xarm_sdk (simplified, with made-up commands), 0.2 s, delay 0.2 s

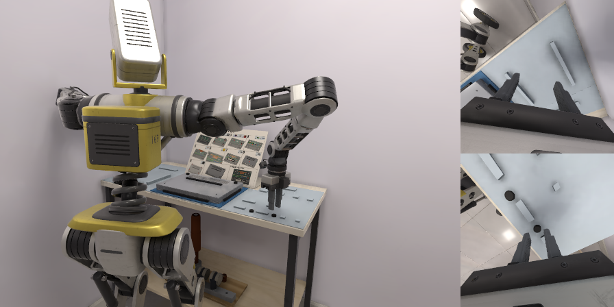R 201 -422 45, 0 0 -100, 77 -64 0, 28. L 509 272 132, -1 -1 -100, 91 40 -1, 70. Base. Camera -740 -379 427, 97 13 -20, 14 -99 3
right.set_servo_cartesian([200.7, -422.2, 44.6, 179.9, 0.1, 49.9])
right.set_gripper_position(213)
left.set_servo_cartesian([509.4, 271.5, 132.4, -179.4, 0.1, 113.9])
left.set_gripper_position(537)
base.move(0.0, 0.0, 0.0)

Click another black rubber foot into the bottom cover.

right.set_servo_cartesian([201.3, -422.8, 17.7, 179.9, 0.1, 49.8])
left.set_servo_cartesian([509.4, 271.4, 132.4, -179.4, 0.1, 113.9])
